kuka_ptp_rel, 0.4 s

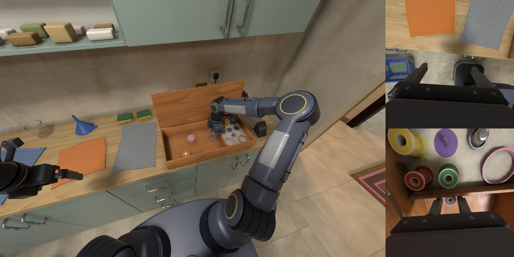R joints 32 38 36 94 -48 62 114, 491 -288 39, 0 0 -100, -100 1 0, 36. L joints -29 -23 -33 115 -33 69 1, 315 362 221, 25 0 -97, 0 -100 0, 110. Torso joints 506. Base. Head -16 49. Camera 47 -22 657, 63 -19 -75, -28 -96 0

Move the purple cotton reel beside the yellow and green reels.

R: PTP_REL {A1 -0.08, A2 0.00, A3 -0.02, A4 -0.19, A5 0.11, A6 0.19, A7 -0.09}
R: GRIP(27.8)
